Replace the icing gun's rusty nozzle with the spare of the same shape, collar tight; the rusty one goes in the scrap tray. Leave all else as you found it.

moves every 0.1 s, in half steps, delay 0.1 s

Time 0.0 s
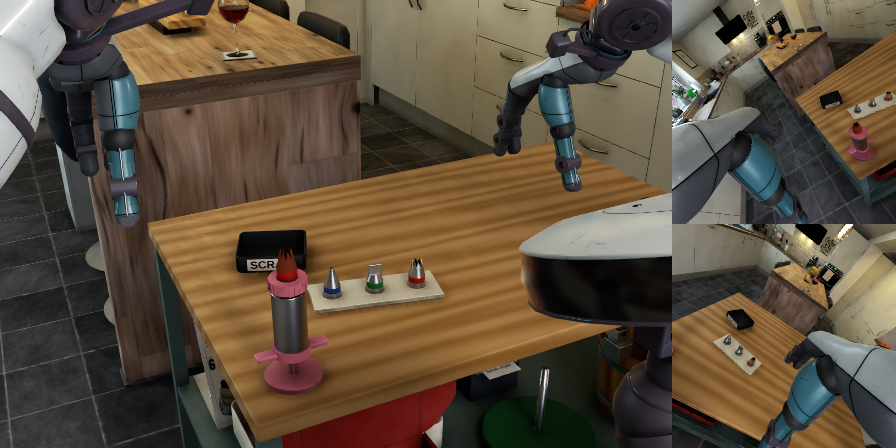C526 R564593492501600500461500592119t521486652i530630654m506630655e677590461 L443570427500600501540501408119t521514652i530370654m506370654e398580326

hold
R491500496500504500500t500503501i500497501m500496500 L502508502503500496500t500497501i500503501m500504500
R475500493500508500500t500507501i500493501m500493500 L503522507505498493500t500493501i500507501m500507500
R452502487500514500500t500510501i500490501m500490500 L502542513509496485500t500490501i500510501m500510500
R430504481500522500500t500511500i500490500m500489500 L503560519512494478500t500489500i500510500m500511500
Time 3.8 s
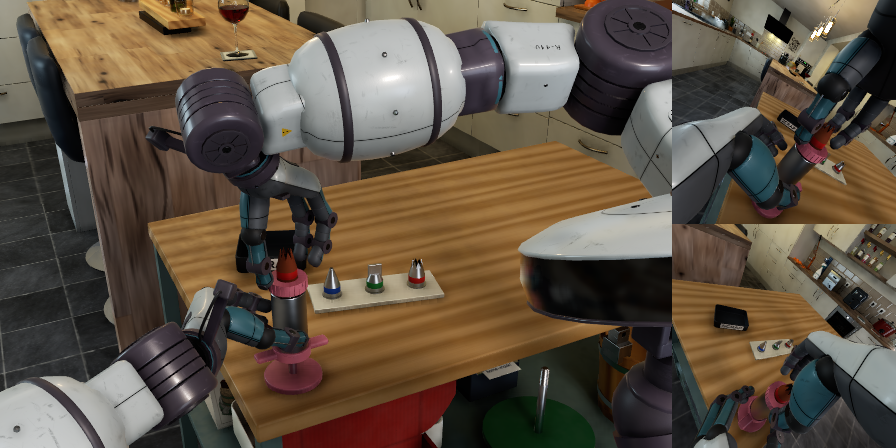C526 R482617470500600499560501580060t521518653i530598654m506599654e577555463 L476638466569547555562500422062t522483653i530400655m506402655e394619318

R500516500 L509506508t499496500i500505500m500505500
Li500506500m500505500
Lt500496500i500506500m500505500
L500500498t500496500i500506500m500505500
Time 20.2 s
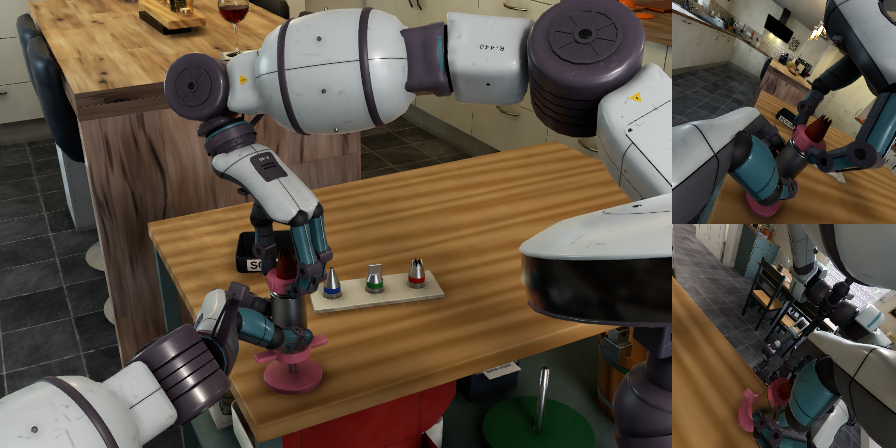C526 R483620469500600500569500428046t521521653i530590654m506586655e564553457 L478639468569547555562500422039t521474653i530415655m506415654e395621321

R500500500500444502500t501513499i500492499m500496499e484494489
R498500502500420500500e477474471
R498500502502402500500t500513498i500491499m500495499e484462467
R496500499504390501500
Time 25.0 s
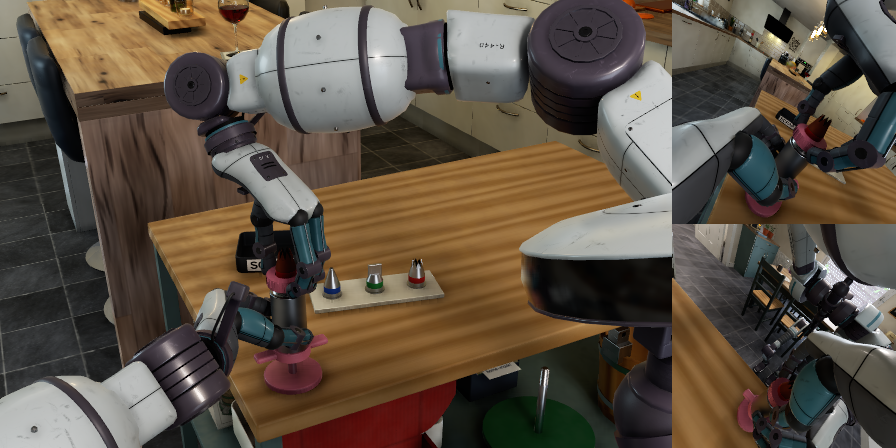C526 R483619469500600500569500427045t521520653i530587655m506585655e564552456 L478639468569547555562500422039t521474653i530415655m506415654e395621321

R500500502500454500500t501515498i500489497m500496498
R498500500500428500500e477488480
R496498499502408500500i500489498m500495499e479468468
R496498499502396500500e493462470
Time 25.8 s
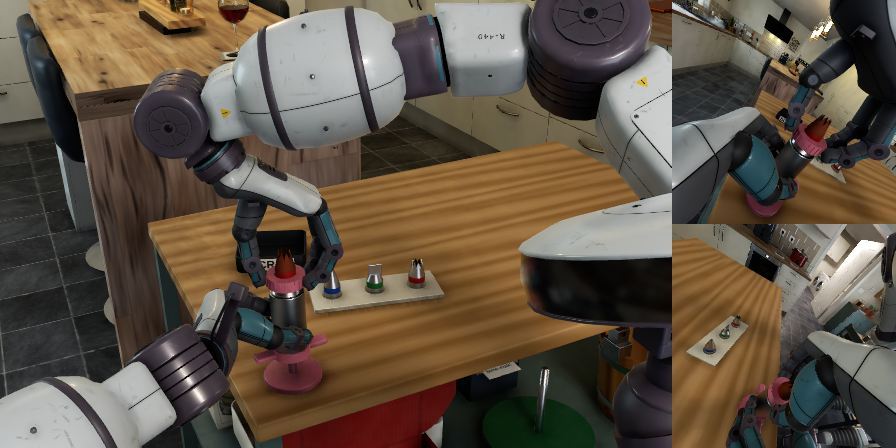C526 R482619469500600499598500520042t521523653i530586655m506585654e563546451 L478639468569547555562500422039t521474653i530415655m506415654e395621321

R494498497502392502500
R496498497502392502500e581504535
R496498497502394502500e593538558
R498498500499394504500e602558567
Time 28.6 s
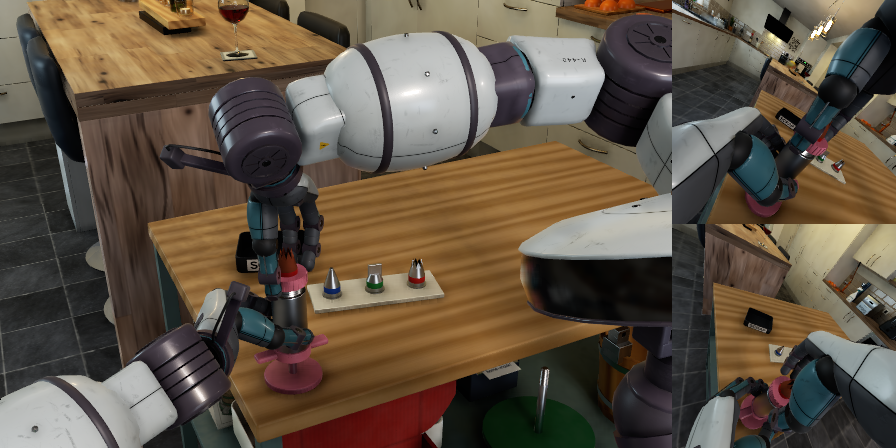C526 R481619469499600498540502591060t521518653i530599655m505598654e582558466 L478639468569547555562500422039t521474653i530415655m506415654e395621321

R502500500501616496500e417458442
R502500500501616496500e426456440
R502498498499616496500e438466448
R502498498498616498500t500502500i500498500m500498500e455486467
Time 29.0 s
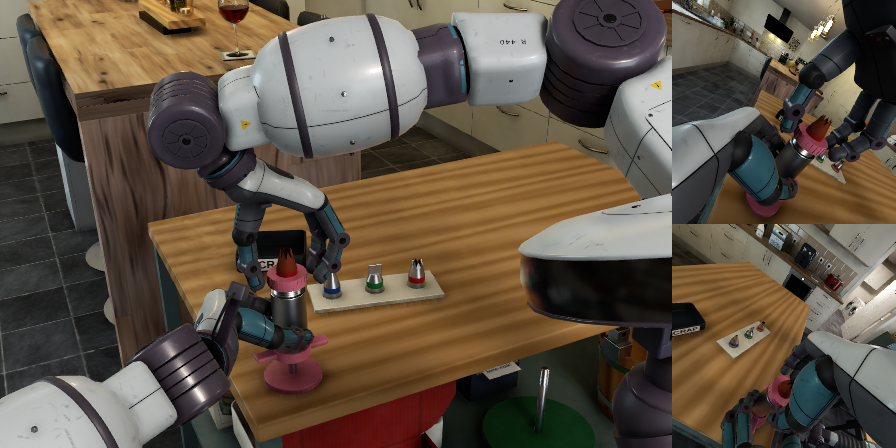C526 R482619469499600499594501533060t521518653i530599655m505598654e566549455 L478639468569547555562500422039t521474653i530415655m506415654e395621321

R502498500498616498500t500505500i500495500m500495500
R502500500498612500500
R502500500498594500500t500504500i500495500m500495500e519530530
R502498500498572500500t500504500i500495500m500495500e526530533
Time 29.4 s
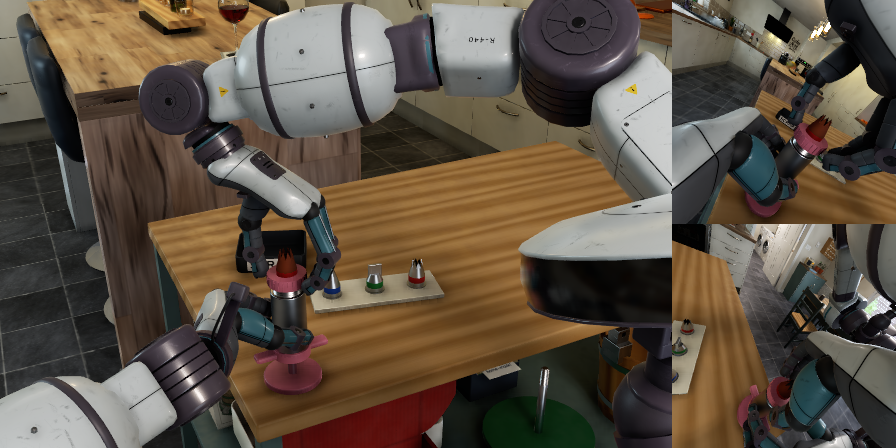C526 R482619469499600501589501454052t522521653i530595655m505594654e561549452 L478639468569547555562500422039t521474653i530415655m506415654e395621321

R500500500496540499500t500499500i500495500m500495500
R500500500i500495500m500495500
R500500498498502500500i500495500m500495500
Ri500501500m500495500
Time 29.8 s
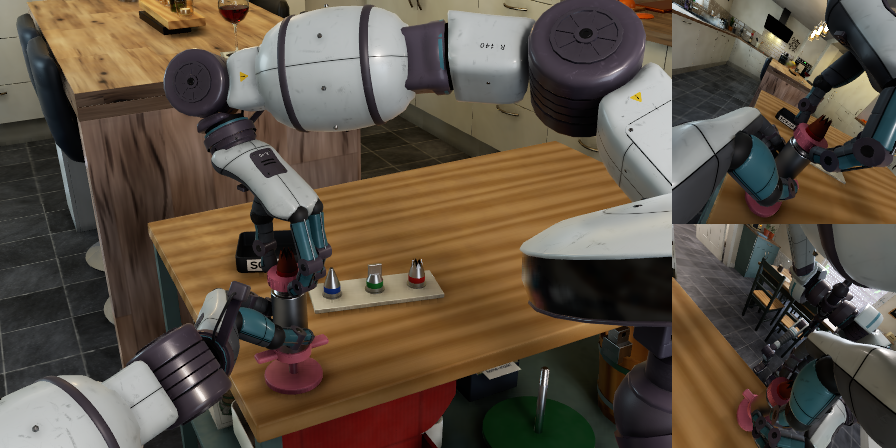C526 R483618469500600500569500428047t521521653i530589655m506588654e564553457 L478639468569547555562500422039t521474653i530415655m506415654e395621321

R500500500500494500500i500501500m500495500
R500500502500472500500t500503500i500498500m501500500
R498502502500444502500t501509499i500493499m500499499e481490484
R498502502502420500500t501515498i500490498m500497498e476468467
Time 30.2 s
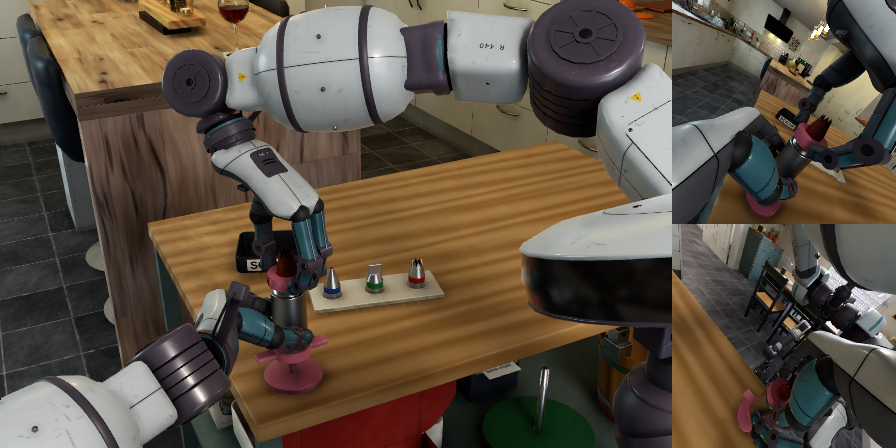C526 R483618469500600500574500433046t521520653i530589655m505585655e564553456 L478639468569547555562500422039t521474653i530415655m506415654e395621321

R498500500502404500500t501518497i500488497m500494498e483458462
R496500499502394500500t501516497
R498500502502388500500t500517497i500488497m501493498e519468487
R498500502502386500500
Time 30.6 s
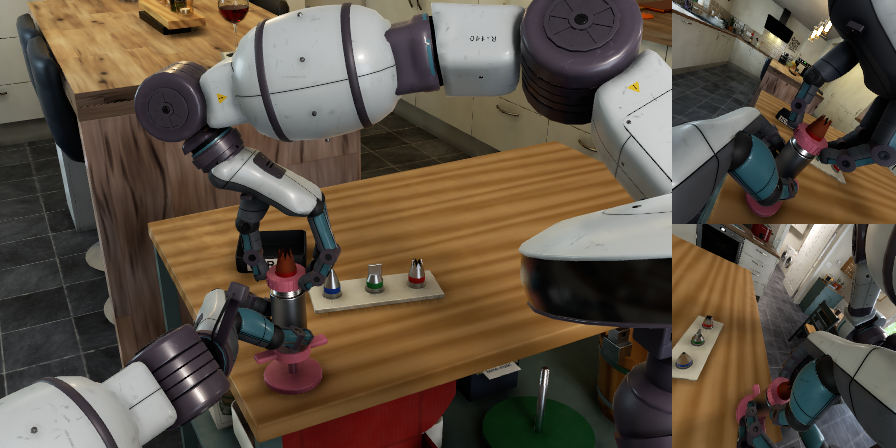C526 R482618469499600499600500490042t522523653i530587654m505585654e561547451 L478639468569547555562500422039t521474653i530415655m506415654e395621321

R498500500504386503500e554468504
R496498499502386502500
R496498499502386502500e585500536
R496498499502386502500e597536560
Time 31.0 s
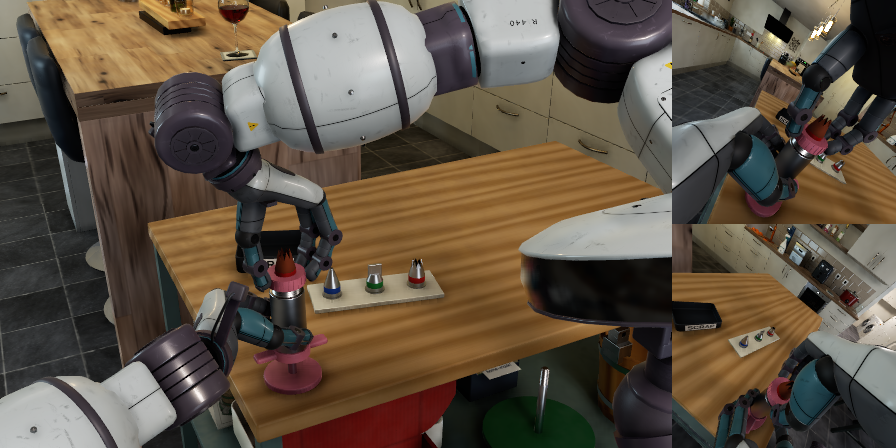C526 R482618469501600499576500565042t521523653i530587654m506585654e571542452 L478639468569547555562500422039t521474653i530415655m506415654e395621321

R498498500501386504500e609556571
R498498500499386504500
R498496500499386504500
R498496498499388504500
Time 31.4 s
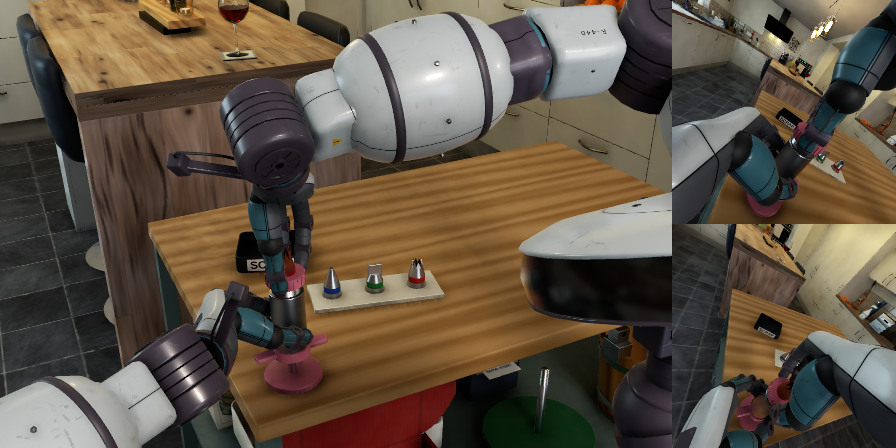C526 R481618469502600500505500600042t521523653i530587654m506585654e591550464 L478639468569547555562500422039t521474653i530415655m506415654e395621321

R498496498499390504500e609558538
R500496500499396504500
R500498498497404504500
R500500500497412504500
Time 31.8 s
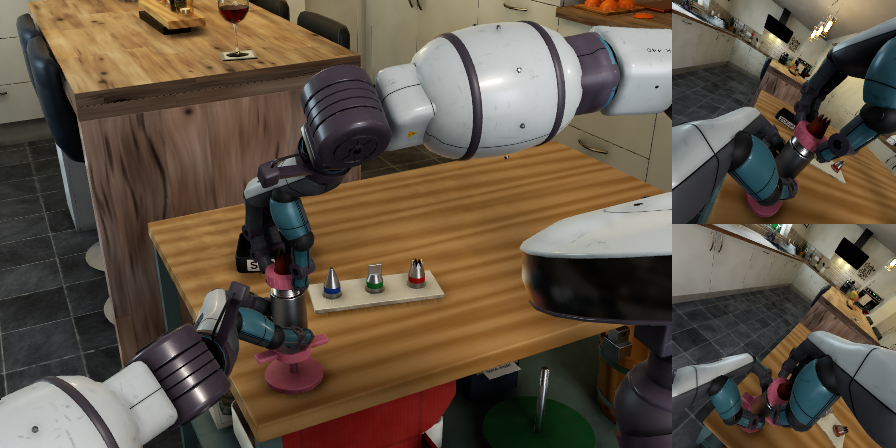C526 R481618469502600501434501575042t520523653i530586654m506585654e611561472 L478639468569547555562500422039t521474653i530415655m506415654e395621321

R500500500497420504500e539562521 Lt503468491i500520494m499511496
R500500502497438504500t503517497
R500496500498468502500
R500496500498490502500
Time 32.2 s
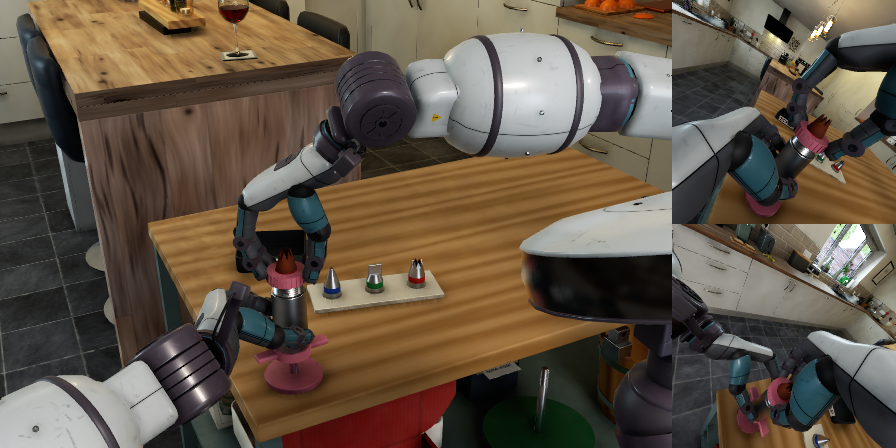C526 R481618469501600501404501529042t521523653i530586654m506585654e619573476 L478639468569547555562500422039t521474653i530415655m505415654e395621321

R500494498
R500496500
hold
hold
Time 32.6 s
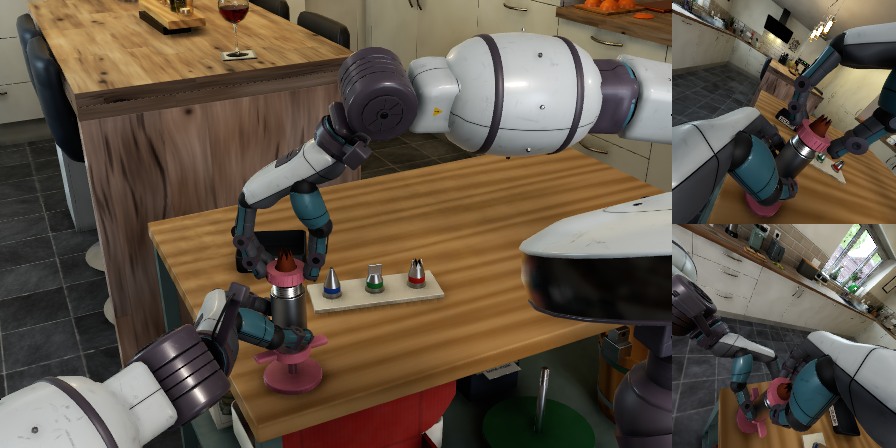C526 R481617468500600501403500524042t522523653i530586654m506585654e619574476 L478639468569547555562501422039t521474653i530415655m505415654e395621321

R498486502
R497472504
R497452504500502500500
R504440503500506500500
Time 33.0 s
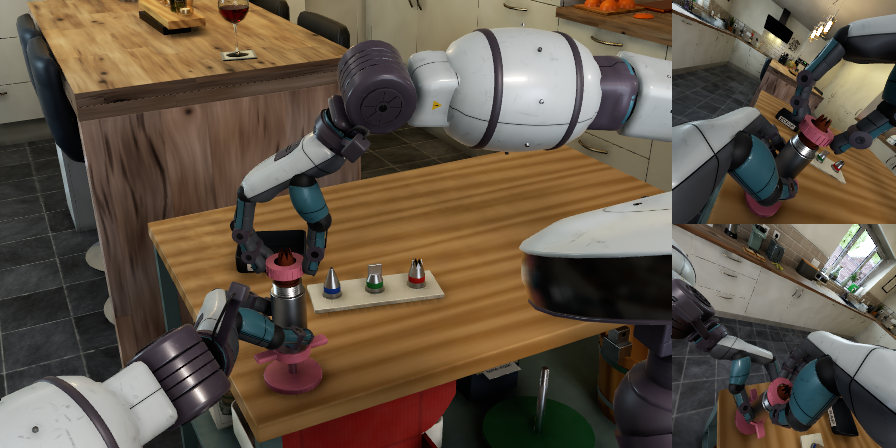C526 R481614469500600500403500524041t522523653i531586654m506585654e619573476 L478639468569547555562501422039t521474653i530415655m505415654e395621321

R526438511500514500500e523462484
R553452522500520500500
R574490530500524500500
R581528535500526500500
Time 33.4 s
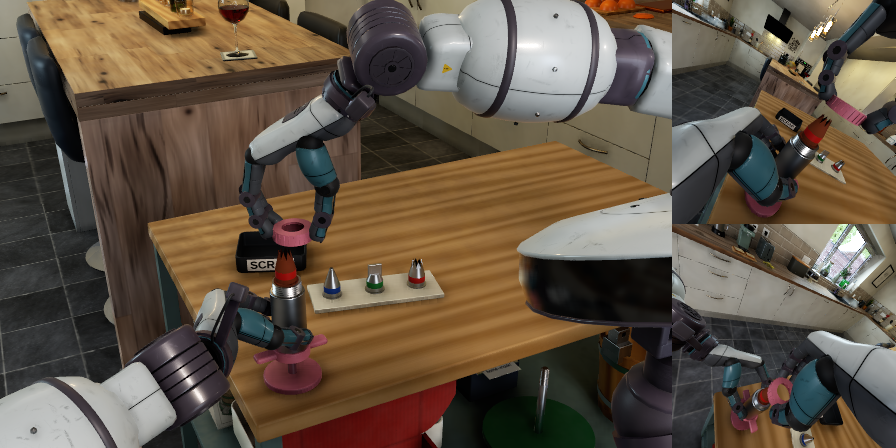C526 R486603471500600500406500533041t522523653i531586654m506585654e623567474 L478639468569546555562501422039t522474653i530415655m505415654e395621321

R577558534500528498500e574518493
R570570529500526498500e567518492
R557580523500526498500t500517497i499489498e554524496
R547588519500526500500e539530499
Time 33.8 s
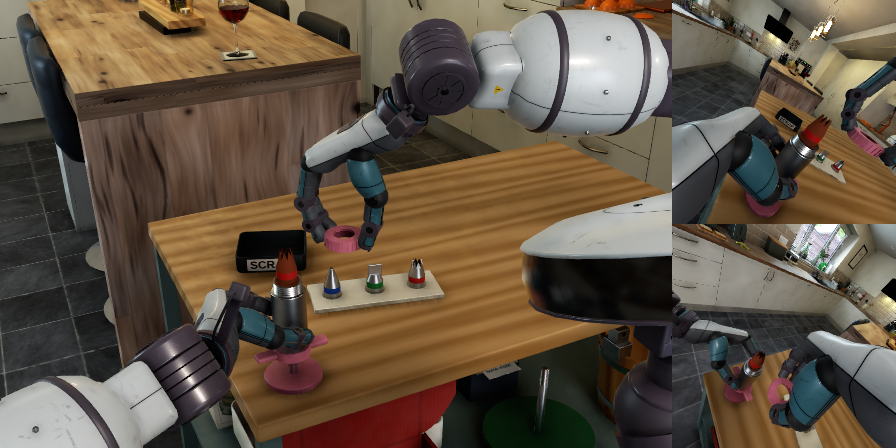C526 R500610477500600500412500548041t522523653i531586654m506585654e638570472 L478639468569547555562501422039t522474653i530415655m505415654e395621321

R538594517500526500500e528534503
R530598514500526498500e519532506
R521600508500526498500e504532509
R513596504500524500500e498532510
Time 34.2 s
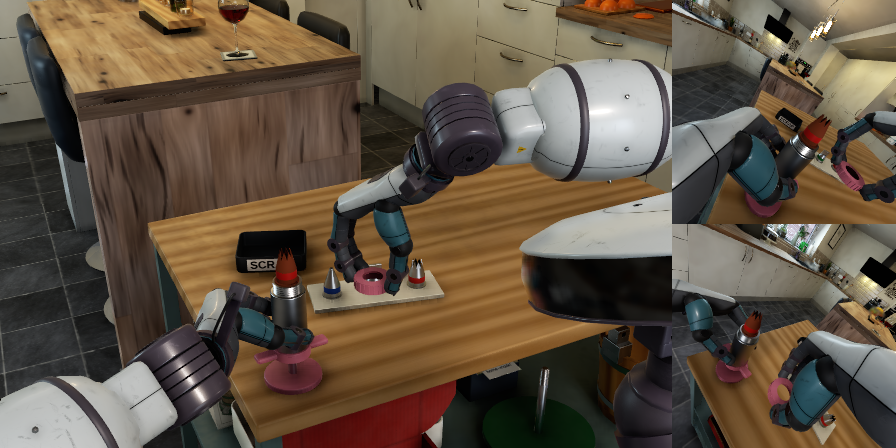C526 R510631481500600500424500565041t522523653i530586655m506585654e645577473 L478639468569547555562501422039t522474653i530415655m505415654e395621321

R509582504500520500500e490532510
R506564503500516500500e488522508
R502546500500512500500
R500534498500508498500
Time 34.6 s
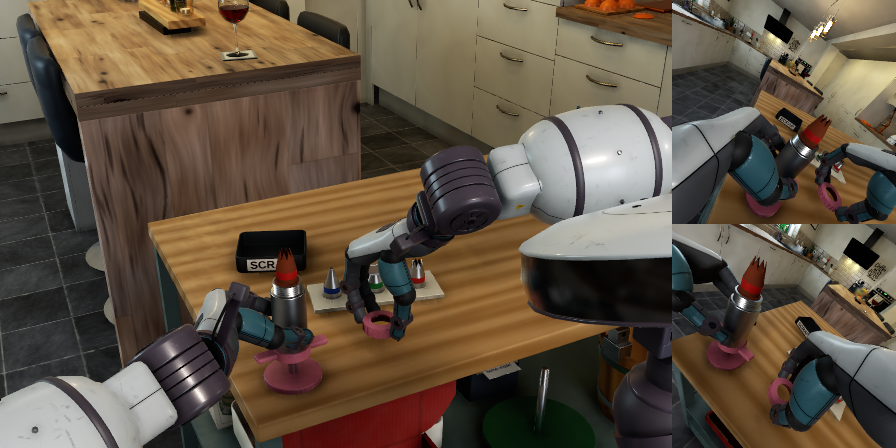C526 R512648482500600500435500576041t522523653i531586655m506585654e644583475 L478639468569547555562501422039t522474653i530415655m505415654e395621321

R500516500 Lt502468491
hold
hold
R500500500
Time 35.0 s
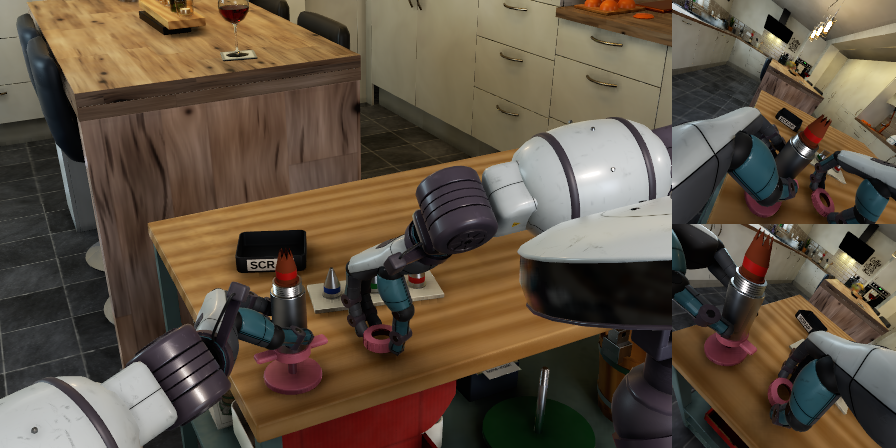C526 R512653482501600500438501578041t522523653i531586655m506585654e642584475 L478639468569547555562501422039t521474653i530415655m505415654e395621321

hold
R500506500
R500510500
R500512500
R500512500
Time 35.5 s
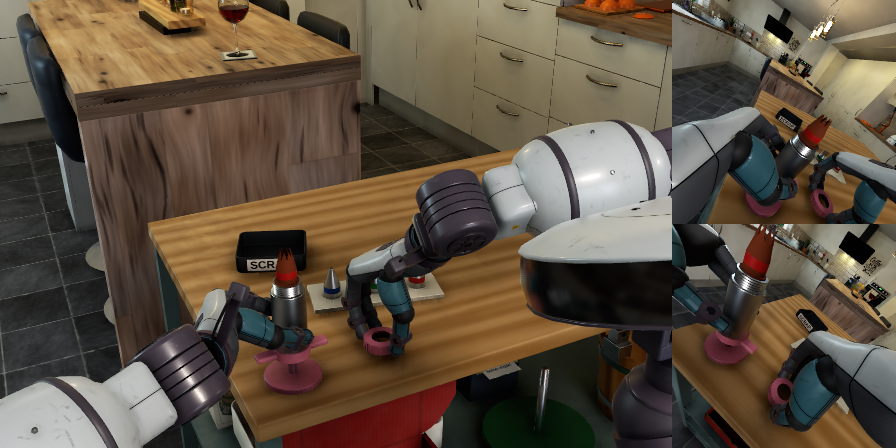C526 R512654482501600500438501578041t522523653i531586655m506585654e642585476 L478639468569547555562501422039t521474653i530415655m505415654e395621321

R500512500
R500512500
R500512500
R500496500
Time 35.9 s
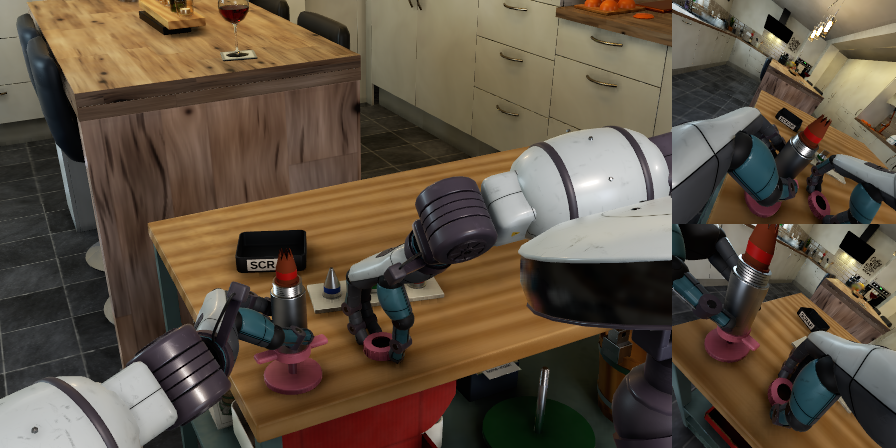C526 R512656482501600500438501578041t522523653i530586655m506585654e642586476 L478639468569547555562501422039t521474653i530415655m505415654e395621321

R500496500
hold
hold
hold
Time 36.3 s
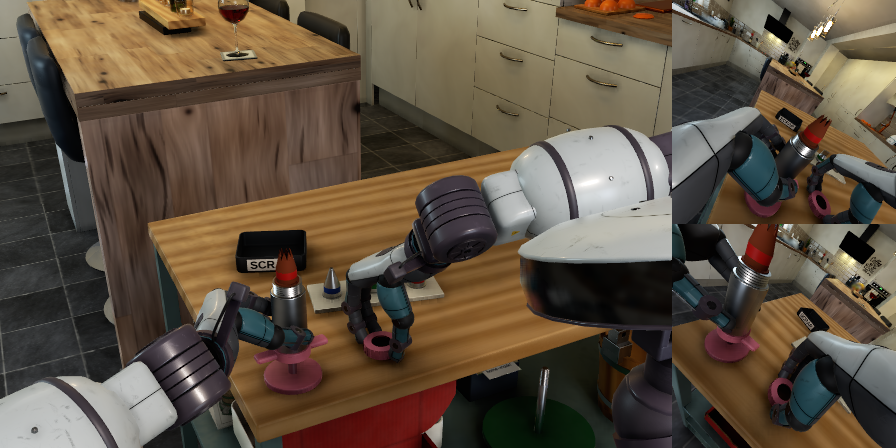C526 R512656482501600500438501578041t522523653i531586655m506585654e642586476 L478639468569547555562501422039t521474653i530415655m505415654e395621321

hold
R500496500
hold
hold
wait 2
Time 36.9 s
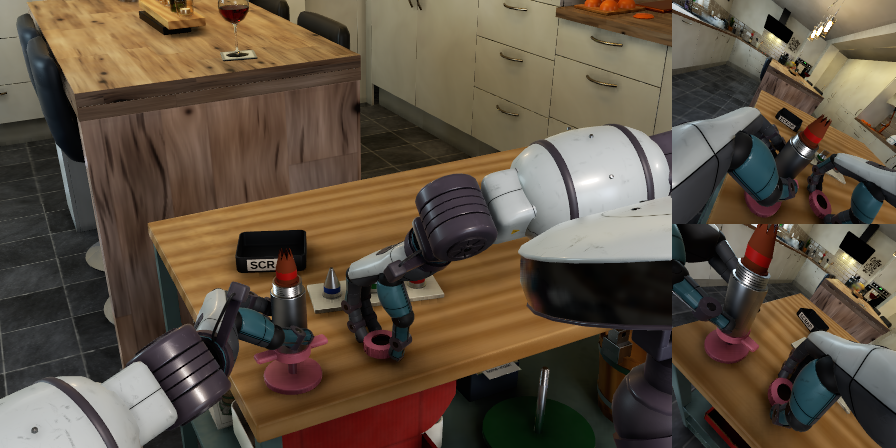C526 R512655482501600500438501578041t522523653i531586655m506585654e642586476 L478639468569547555562501422039t521474653i530415655m505415654e395621321

R500504500t500509499i499494499m500497500
Rt500501500i500499500m500499500
Rt500499500i500501500m500500499
Rm500500499 Lt501468491m501510497
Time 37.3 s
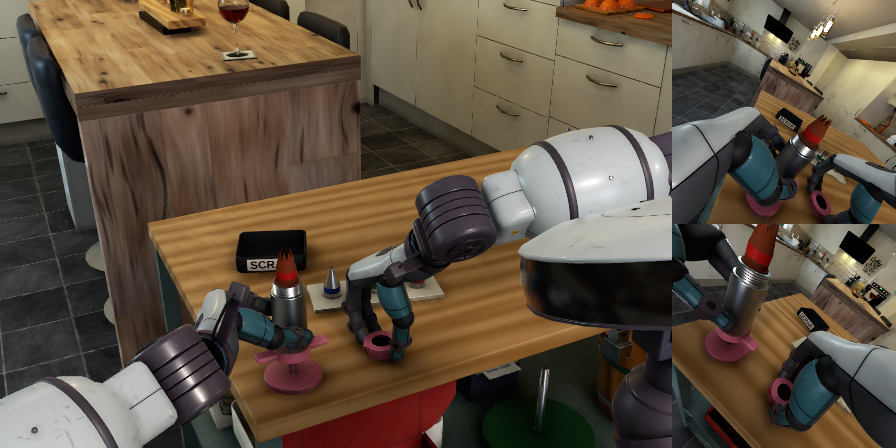C526 R512656482501600500438501578043t521523653i530586655m505586655e642586476 L478639468569547555562501422039t521474653i530415655m505415654e395621321

Rt500500499i500501500m500501500
Rt500499500i500501500m500501500
Rt500496500i500505500m500505500
Rt500495500i499509500m501510500
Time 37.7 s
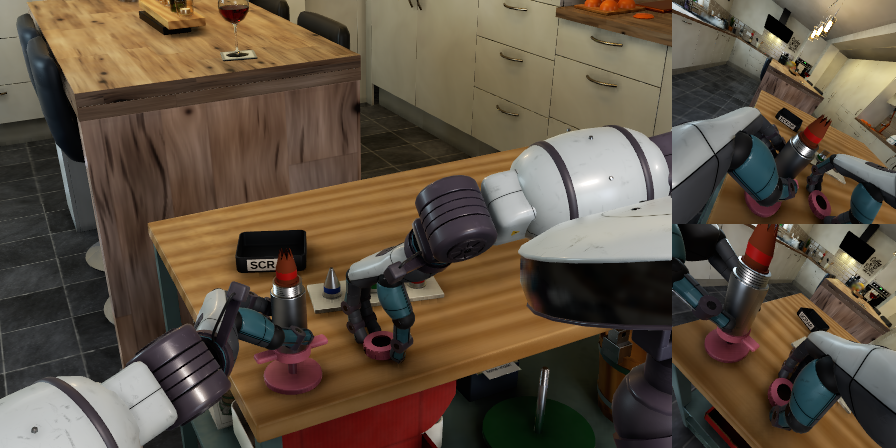C526 R512656482501600500438501578046t521521653i531588655m505587654e642586476 L478639468569547555562500422039t521474653i530415655m505415654e395621321

Rt500498500i499507500m501508500
Rt500501500i499503500
R500494500t500503500
R500484500500502500500t500503500
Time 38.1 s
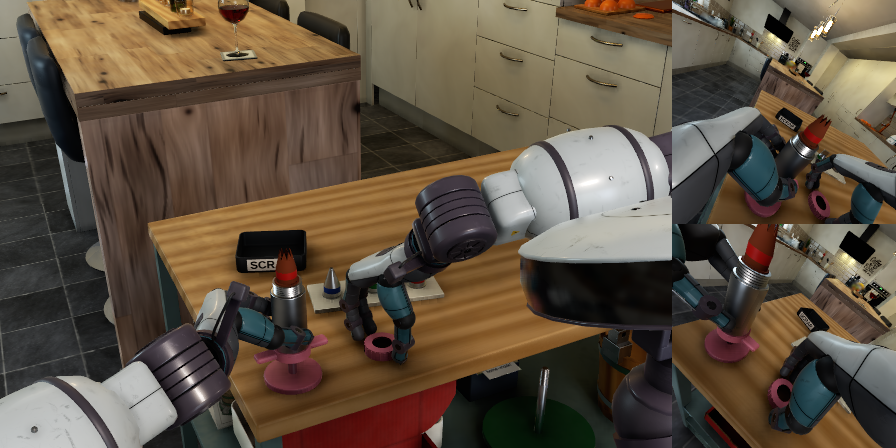C526 R512656482501600500438501578057t521518653i530596655m506596654e642586476 L478639468569547555562500422039t521474653i530415655m506415654e395621321

R498466500500506500500
R494448497500510500500
R487430494500516500500t500503500i500496500m500497500
R478418488500522500500t500505500i500494500m500494500e460446495
